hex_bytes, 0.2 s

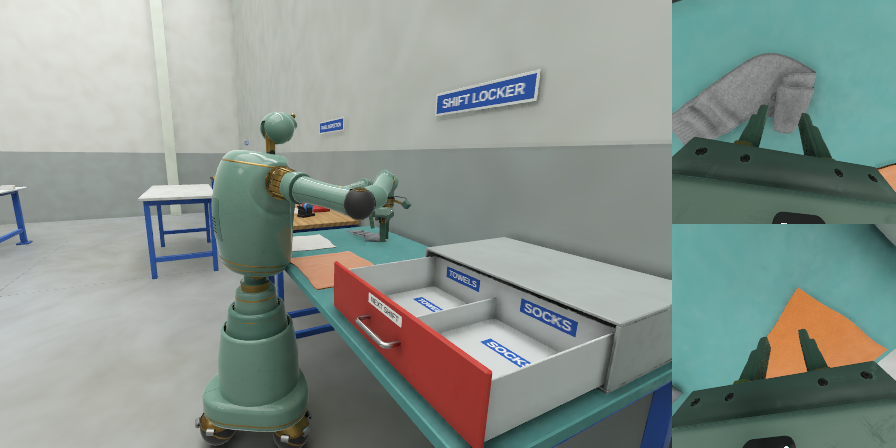R 186 303 1195, 0 100 0, -37 0 -93, 40. L 196 361 1687, 20 98 0, -6 2 -100, 44. Base. Camera 1265, 0 21 98, 100 -1 0

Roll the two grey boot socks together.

800800800800800800A1C8198C27FDABC72694399C800800800
